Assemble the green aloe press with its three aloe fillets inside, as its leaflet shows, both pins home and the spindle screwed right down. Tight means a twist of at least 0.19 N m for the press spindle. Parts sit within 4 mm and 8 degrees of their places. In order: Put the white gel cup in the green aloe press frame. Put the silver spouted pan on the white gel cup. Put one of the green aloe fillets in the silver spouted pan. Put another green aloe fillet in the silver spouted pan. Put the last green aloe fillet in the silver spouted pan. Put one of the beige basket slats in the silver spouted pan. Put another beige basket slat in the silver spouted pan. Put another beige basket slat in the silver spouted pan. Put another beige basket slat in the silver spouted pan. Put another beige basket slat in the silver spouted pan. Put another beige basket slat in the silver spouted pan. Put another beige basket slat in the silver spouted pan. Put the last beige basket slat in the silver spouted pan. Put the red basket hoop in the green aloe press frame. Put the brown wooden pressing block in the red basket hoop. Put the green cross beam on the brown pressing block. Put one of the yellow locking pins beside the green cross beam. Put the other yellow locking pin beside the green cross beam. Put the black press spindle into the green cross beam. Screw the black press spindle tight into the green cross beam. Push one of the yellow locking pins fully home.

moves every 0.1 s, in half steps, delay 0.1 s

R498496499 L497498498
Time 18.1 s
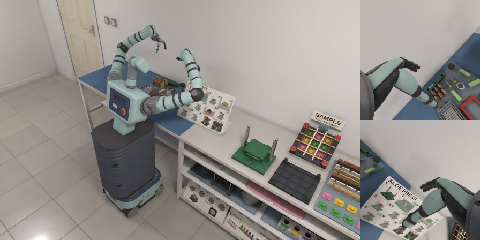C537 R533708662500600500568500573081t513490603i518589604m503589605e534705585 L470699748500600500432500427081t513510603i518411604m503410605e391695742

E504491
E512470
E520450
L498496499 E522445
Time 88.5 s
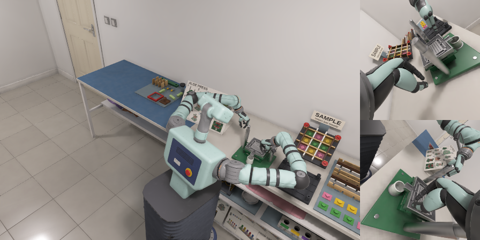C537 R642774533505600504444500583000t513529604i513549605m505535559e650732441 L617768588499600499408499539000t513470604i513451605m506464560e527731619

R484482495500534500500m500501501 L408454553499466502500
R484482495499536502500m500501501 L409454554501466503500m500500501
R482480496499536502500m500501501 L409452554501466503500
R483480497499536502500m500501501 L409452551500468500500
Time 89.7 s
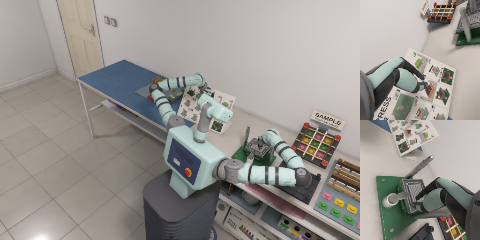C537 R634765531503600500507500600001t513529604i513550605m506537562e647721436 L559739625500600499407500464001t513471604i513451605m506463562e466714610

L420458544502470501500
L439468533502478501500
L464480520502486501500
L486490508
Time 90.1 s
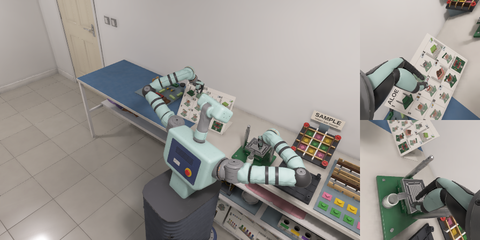C537 R634765531503600500507500600001t513529604i513550605m506537562e647721436 L543731635501600500417500445001t513471604i513451605m506463562e457713604

L497496501
hold
hold
hold
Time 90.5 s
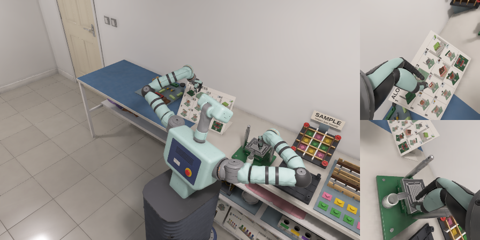C537 R634765532503600500507500600001t513529604i513550605m506537562e647721436 L541730636500600500418500442001t513471604i513451605m506463562e456713603

hold
R499498497 L500498496
R500498496
hold
L499496497
hold
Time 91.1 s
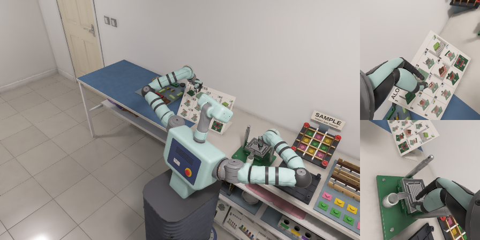C537 R634765531503600500507500600001t513529604i513550605m506537562e647721435 L541730636500600500418500442001t513471604i513451605m506463562e456713603

hold
B500505502
B499515505
B499527508
B498537511
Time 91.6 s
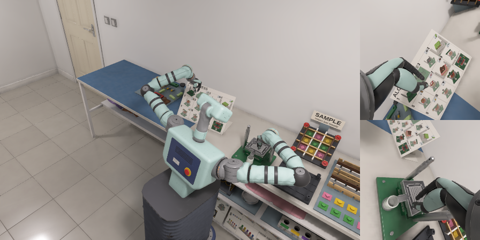C537 R632766534503600501506499600001t513529604i513550605m506537562e645721438 L538729638500600501419500442001t513471604i513451605m506463562e453713605

B497546514
B497553516
L497496498500500500500 B497559518
B497563520
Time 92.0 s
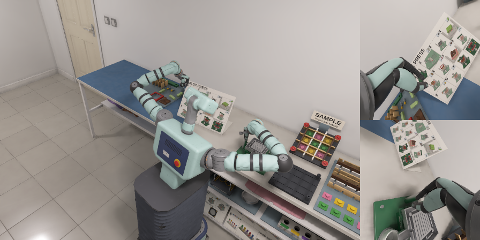C537 R613765556503600500501500600001t513529604i513550605m506537562e633721458 L515730655500600500422500438001t513471604i513451605m506463562e435713616

L497498500 B496565521
B496565520
B496564519
B497560519
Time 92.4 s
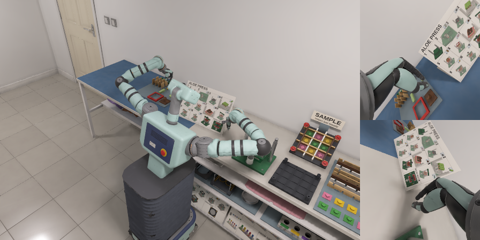C537 R589765582503600500495500600001t513529604i513550605m506537562e615721485 L484730676500600500426500433001t513471604i513451605m506463562e407713631

B497554517
B497547515
B498539512
B499529509
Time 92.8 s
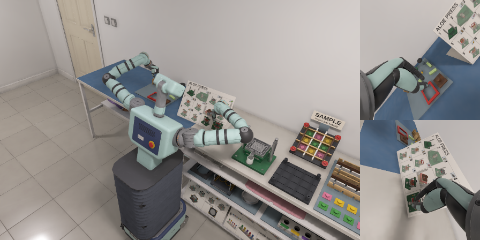C537 R568765602503600500490500599001t513529604i513550605m506537562e598721507 L459730690500600500429500430001t513471604i513451605m506463562e383713642

B499518506
B500508503
R505498494 B501507502
B503514503
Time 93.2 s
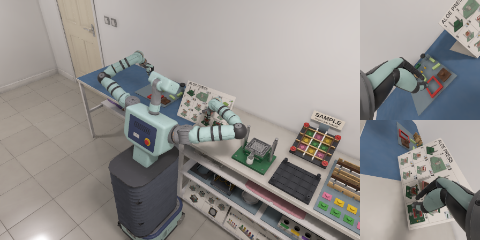C537 R562765608503600501488500599001t513529604i513550605m506537562e592721515 L451730694500600500430500429001t513471604i513451605m506463562e374713646

B505524506
B507534510
B508544512
B509552514
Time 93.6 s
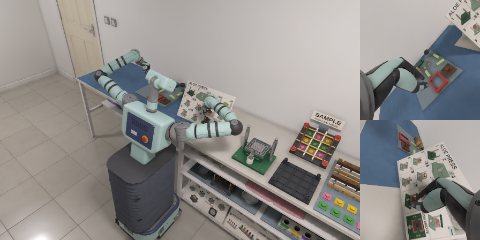C537 R553765620503600501486500599001t513529604i513550605m506537562e586721527 L440730703500600500432500427001t513471604i513451605m506463562e366713652

B510557516
B511561517
B512564518
B512565518
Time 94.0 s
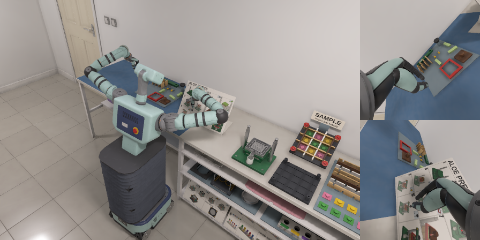C537 R531765644503600501481500598001t513529604i513550605m506537562e570721551 L415729722500600500435500424001t513471604i513451605m506463562e344713667

B512565518
B511562517
B510557515
B510551514
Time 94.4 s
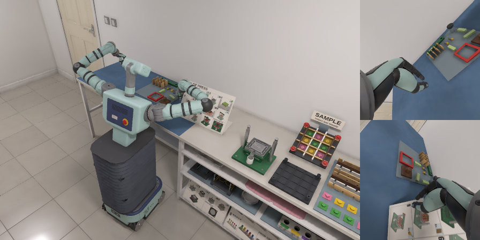C537 R507765670503600501476500597001t513529604i513550605m506537562e551721579 L386730742500600500440500420001t513471604i513451605m506463562e319713682

B508543512
B506534510
B505525507
B503514504
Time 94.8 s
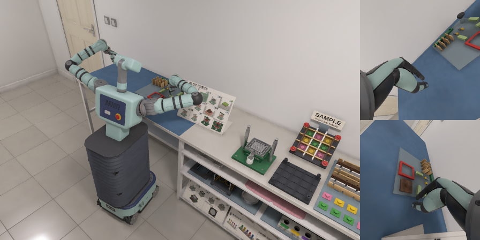C537 R491765685503600501473500596001t513529604i513550605m506537562e536721597 L368730753500600500442500418001t513471604i513451605m506463562e301713692

hold
hold
hold
hold
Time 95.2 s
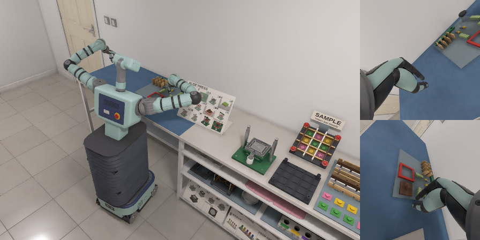C537 R489765686503600501472500596001t513529604i513550605m506537562e534721600 L367729753500600500443500418001t513471604i513451605m506463562e297713694

hold
hold
hold
hold
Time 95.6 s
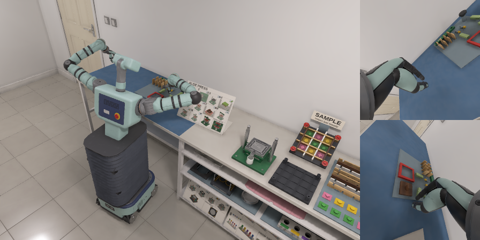C537 R489765687503600501472500596001t513529604i513550605m506537562e534721601 L366730754500600500443500418001t513471604i513451605m506463562e297713694

hold
Rt500497501i500504501m500500502
Rt500487503i500515503m499500514
Rt500473502i503529502m498519535
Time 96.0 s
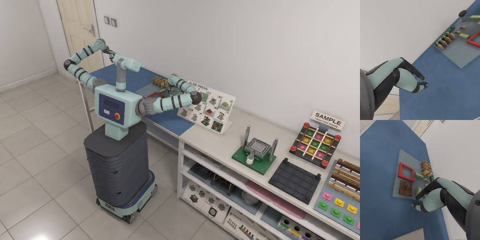C537 R489765686503600501472500596004t513528605i513552606m506537563e534721601 L366730753500600500443500418001t513471604i513451605m506463562e297713694

Rt500466498i504531498m499538538
Rt500472496i506525496m501547528
Ri505514497m502534511
Rm501521501
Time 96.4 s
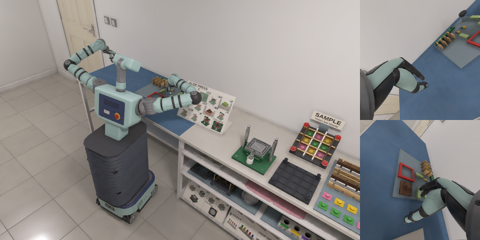C537 R489765686503600501472500596074t512494604i518586605m505576606e534721601 L366730753500600500443500418001t513471604i513451605m506463562e298713694

hold
Rm500505499
R500498500t500501501i500499501m500499500
R504504512500506500500m500499500
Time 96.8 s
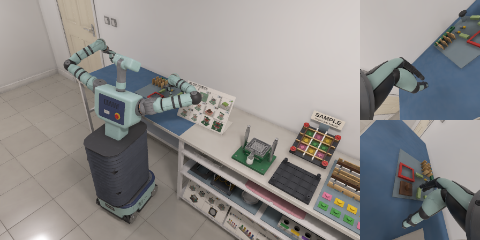C537 R489765686503600501472500596081t512490603i520589604m505589605e534721601 L366730753500600500443500418001t513471604i513451605m506463562e298713694

R511512527500514500500
R518522549501524502500
R523530566501532502500
R527534573500536500500
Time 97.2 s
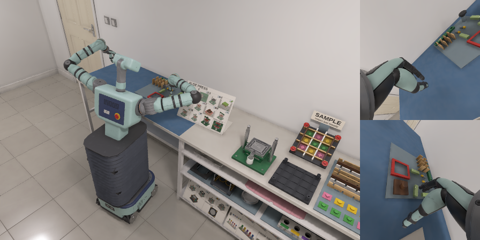C537 R492769695502600500486500599081t512491604i520586605m505588605e534723607 L366730753500600500443500418001t513471604i513451605m506463562e298713694

R528534575502536499500
R528534575503536500500
R527534573503538500500
R527536573503538500500
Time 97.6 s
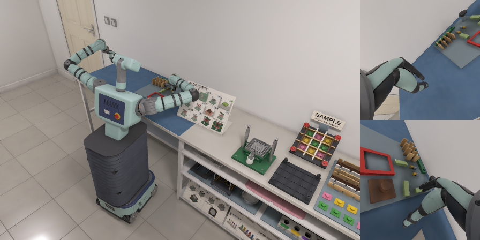C537 R499778712501600499513501599081t512491604i520586605m505588605e532729621 L366730754500600500443500418001t513471604i513451605m506463562e297713694

R528536575503536500500
R528534575503536500500
R528534575502538499500
R528534575502538499500
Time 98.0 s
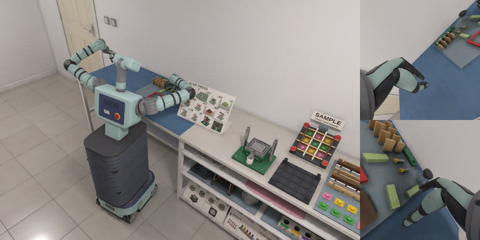C537 R505786728500600499539501592081t512491604i520586605m505588605e526734636 L366730754500600500443500418001t513471604i513451605m506463562e297713693

R526532571503534500500
R520526555504526499500
R514516535503518498500
R507506515502510499500
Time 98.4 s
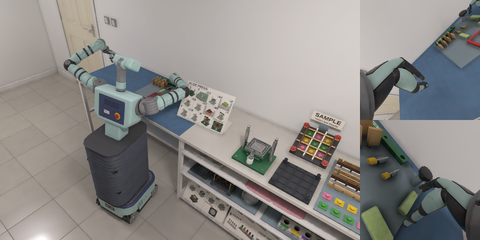C537 R510793742499600499559501581081t512491604i520586605m505588605e517740650 L366730754500600500443500418001t513471604i513451605m506463562e297713693

R504498502502504499500
hold
R500496497
hold
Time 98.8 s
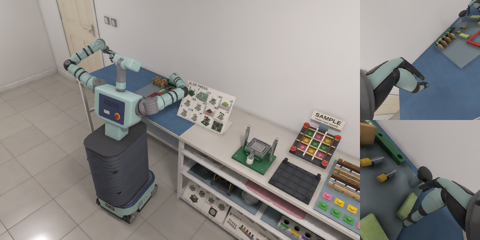C537 R511793744500600500562500579081t512491604i520586605m505588605e514741652 L366730753500600500443500418001t513471604i513451605m506463562e297713693

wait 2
R499496498
hold
R500498497
hold
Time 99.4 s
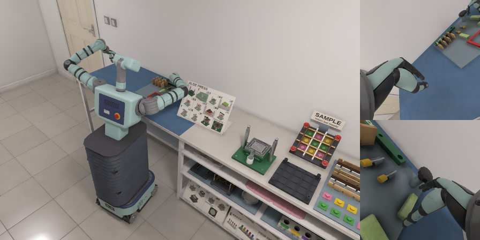C537 R511793744500600500562500579081t512491604i520586605m505588605e514741652 L366730754500600500443500418001t513471604i513451605m506463562e297713693

hold
R502508496e497500502
R502520493
R501524494
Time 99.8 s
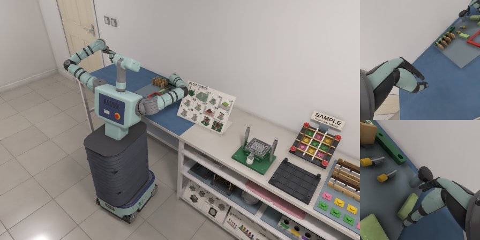C537 R511795744500600500562500579081t512491604i520586605m505588605e514741652 L366730754500600500443500418001t513471604i513451605m506463562e297713693

R500524497
R500520497
R502514496
R500506497
